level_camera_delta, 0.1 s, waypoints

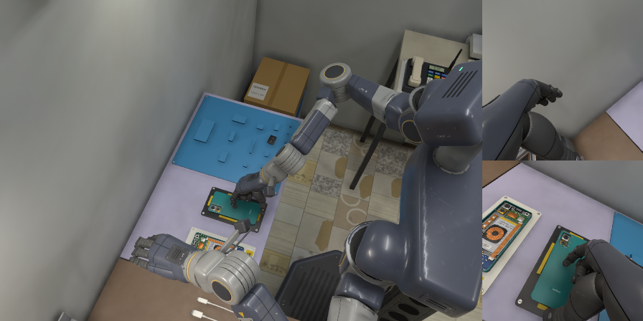R 67 1170 592, 5 95 -31, -94 15 31, 49, tips 15 3 125, 15 90 125, 7 44 74, -10 40 66, -21 39 60. L -119 872 318, -23 97 12, 85 26 -46, 96, tips 15 12 123, 21 -106 124, 4 -106 125, -12 -107 122, -28 -104 102. Base. Camera 2029, 3 84 55, 100 -4 0

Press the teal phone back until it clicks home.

R505520500500501500501t501500500i499501500m500500499r500500500l499500499 L500499501499500501500 B500500500
